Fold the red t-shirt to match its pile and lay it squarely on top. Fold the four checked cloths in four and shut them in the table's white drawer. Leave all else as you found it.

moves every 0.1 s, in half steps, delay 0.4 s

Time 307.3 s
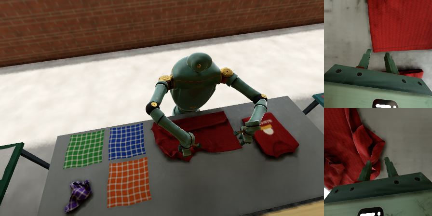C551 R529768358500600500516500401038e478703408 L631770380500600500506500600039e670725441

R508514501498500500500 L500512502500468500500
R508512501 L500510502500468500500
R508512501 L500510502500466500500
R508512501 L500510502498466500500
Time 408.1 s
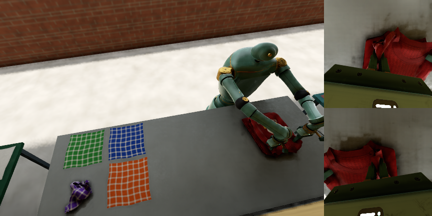C551 R686775368519598496404517476021e631717427 L731775382485598488404483479016e760735458

R459498491 L541500511
R453498489 L547498513
R449498488 L549498514
R451496490 L547496513500500500503
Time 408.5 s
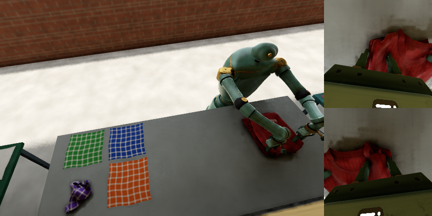C551 R680775367519598496404517476049e627717427 L737775383485598488404483479048e763736459

R459480491 L539482511
R470464495 L527464507
R484452500 L513450506
R493450507502500500500 L505448507502498500500
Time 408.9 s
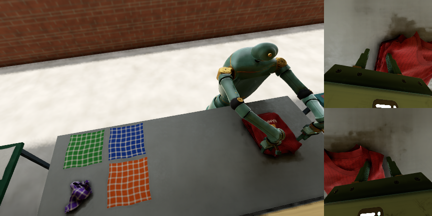C551 R672775365519598496404517476049e620716426 L745775386485598488404483479051e769737462

R496452518504500500500 L499452510
R495458530504500500500 L494460515504500502500e502486498
R491464539504500500500 L492464519504500502500
R491466543 L492466519504500502500
